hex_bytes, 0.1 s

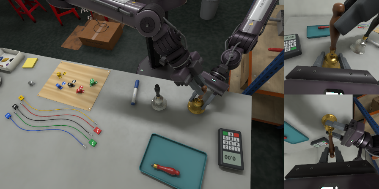R 141 468 260, 55 74 -38, 59 -2 80, 20. L 145 573 252, -62 45 -64, -72 0 70, 46. Camera 618, -13 87 47, 99 15 0

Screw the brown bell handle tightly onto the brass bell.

800800800800800800AFD8008008008008008009C7
